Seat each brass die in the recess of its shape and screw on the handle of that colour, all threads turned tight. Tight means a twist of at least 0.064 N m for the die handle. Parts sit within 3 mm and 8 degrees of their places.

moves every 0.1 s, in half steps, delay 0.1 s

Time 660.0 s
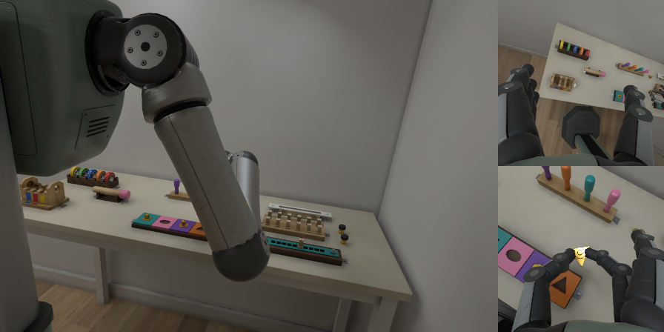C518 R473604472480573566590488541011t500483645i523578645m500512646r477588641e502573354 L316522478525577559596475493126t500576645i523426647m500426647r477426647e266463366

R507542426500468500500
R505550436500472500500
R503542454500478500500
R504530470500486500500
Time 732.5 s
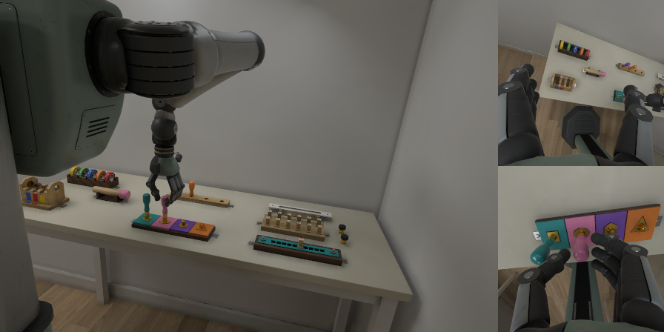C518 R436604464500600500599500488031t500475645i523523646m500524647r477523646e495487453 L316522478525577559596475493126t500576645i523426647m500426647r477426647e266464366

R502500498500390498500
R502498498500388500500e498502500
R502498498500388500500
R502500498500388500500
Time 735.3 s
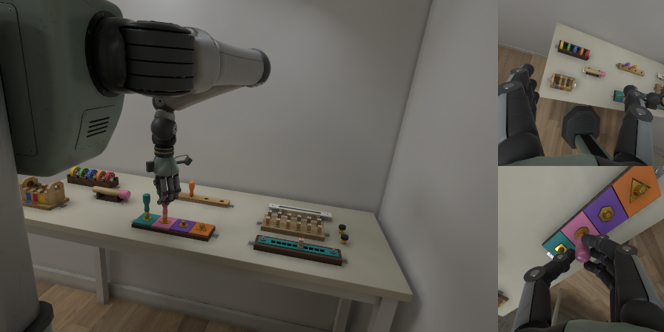C518 R436604465500600500561500421018t500484644i523510645m500520647r477510645e499497452 L316522478525577559596475493126t500576645i523426647m500426647r477426647e266464366

R504500498502612502500t500508497i500499500e510520495
R504500498500610500500t500509497r500499500
R504500498500610500500
R504500498500614502500e504518496
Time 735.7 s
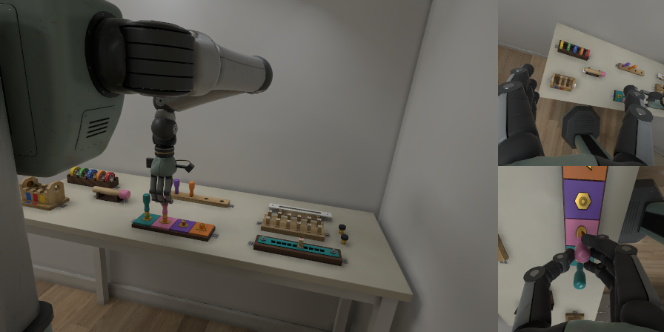C518 R436604465500600500483500401018t500484644i523509645m500520647r477510645e501501451 L316522478525577559596475493126t500576645i523426647m500426647r477426647e266464366

R504500498502614502500e500494500
R504500498500612500500
R504500496500612500500t500507498r500501500e500506500
R504500496500612502500e496496502
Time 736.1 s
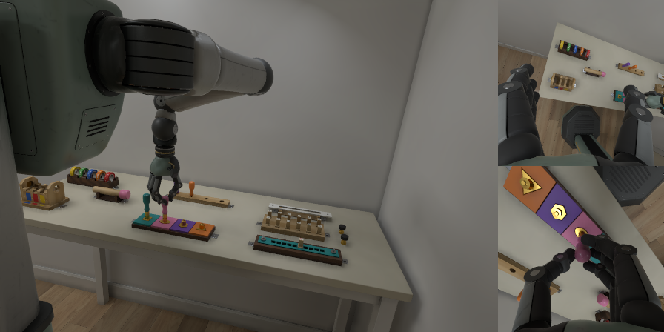C518 R437604465500600500415500447018t500484645i523509645m500520647r477509645e502503450 L316522478525577559596475493126t500576645i523426647m500426647r477426647e266463366

R504500496500612502500i500501500m500488496e496494502
R502502496500612500500t500507498m500487496
R502500496500612500500m500488496e500504500
R502500494500612502500t500506498e498490502
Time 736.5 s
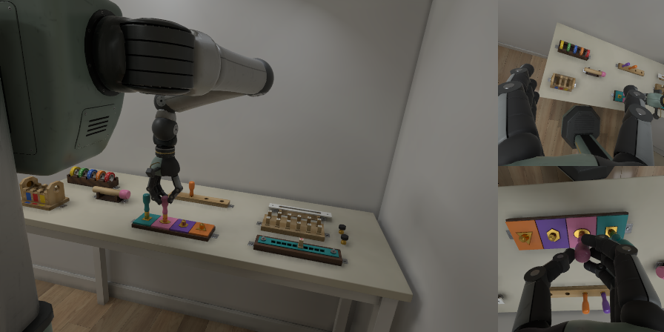C518 R437605465500600500404500527018t500484645i523510645m500519647r477510645e502503450 L316522478525577559596475493126t500576645i523426647m500426647r477426647e266463366

R500502494502614502500
R502500494500614500500
R502500496500610500500m500489496e500522498
R500502496500580500500t500502499m500495499
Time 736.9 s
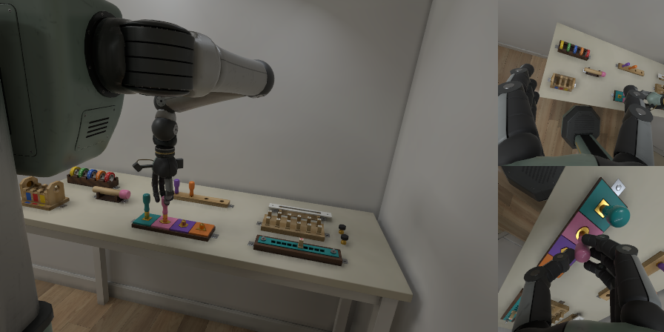C518 R437604464500600500455500589018t500484645i523510645m500519647r477510645e503504450 L316522478525577559596475493126t500576645i523426647m500426647r477426647e266464366

R500500496500538500500t500499500m500500501
R500500498i500501500m500501500r500501500
R502500500500496500500t500499500
R502500502500464500500t500499500i500502500m500500499r500502500
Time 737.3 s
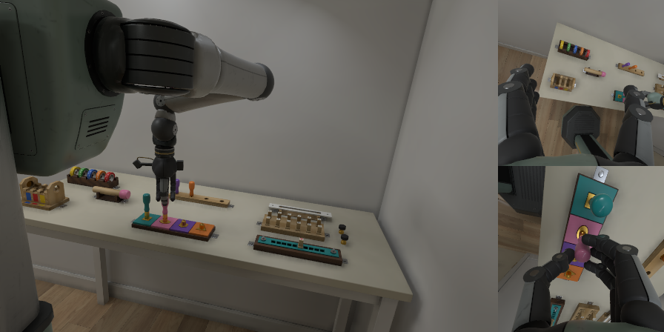C518 R437605464500600500480500598021t500482645i523510645m500521648r477511645e503506450 L316522478525577559596475493126t500576645i523426647m500426647r477426647e266464366

R500496500500420500500t500498500i500503500m500501500r500503500e496484504
R500496500500394500500t500494500i500507501m500505500r500507501
R500496500500388500500t500494499i500509501m500505499r500509501e492476505
R502498498500388500500t500495499i500508501m500503499r500508501
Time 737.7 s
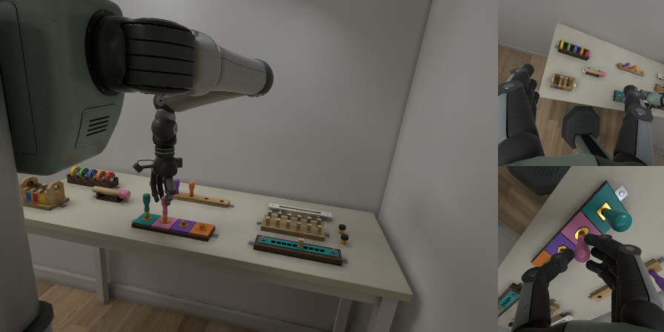C518 R437604464500600500429501571027t500479645i523515645m500524648r477515645e502503450 L316522478525577559596475493126t500576645i523426647m500426647r477426647e266463366

R502498498500386500500t500497500i500506501m500500499r500506501
R500498498500388500500m500498500e490476505
R500498498500388498500i500502501
R500498498502388498500
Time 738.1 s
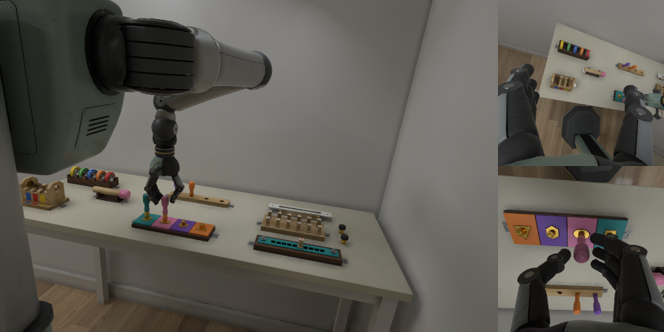C518 R437604465500600500400500495031t500475645i523522646m500524647r477522646e501499451 L316522478525577559596475493126t500576645i523426647m500426647r477426647e266463366

R500498498500388500500
R502498498500388500500e490478503
R502498498500386500500
R500498498500386500500
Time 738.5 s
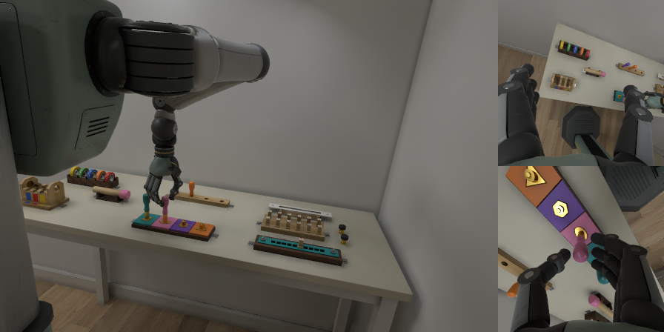C518 R436604465500600500437500422031t500475645i523523647m500524647r477522646e499494452 L316522478525577559596475493126t500576645i523426647m500426647r477426647e266464366

R500500498500388498500e486476505
R500500498500388498500
R500498498500390500500
R502498496500388500500
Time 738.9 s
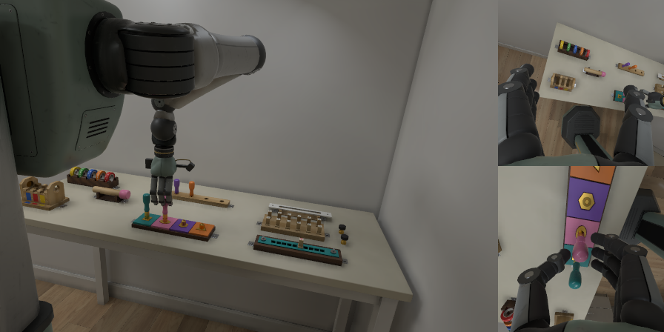C518 R436604464500600500516500401031t500475645i523523647m500524647r477522646e496489453 L316522478525577559596475493126t500576645i523426647m500426647r477426647e266464366

R504498496502388500500e498494500
R502498498500388500500
R502500498500386498500e496502502
R502500498500386498500e502506500
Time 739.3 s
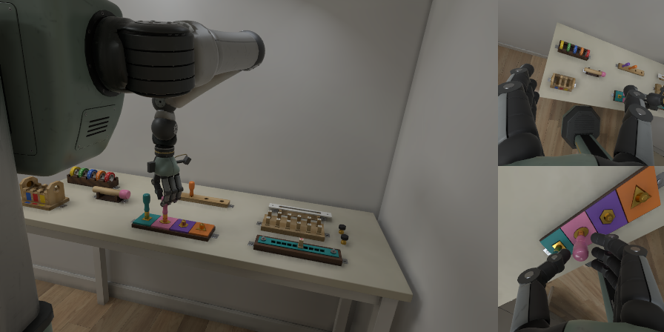C518 R436604464500600500584500445031t500475645i523523647m500524647r477522646e495487453 L316522478525577559596475493126t500576645i523426647m500426647r477426647e266464366

R502502496500388500500
R502502496500386500500e502502500
R502500498502388498500
R502498498502390498500
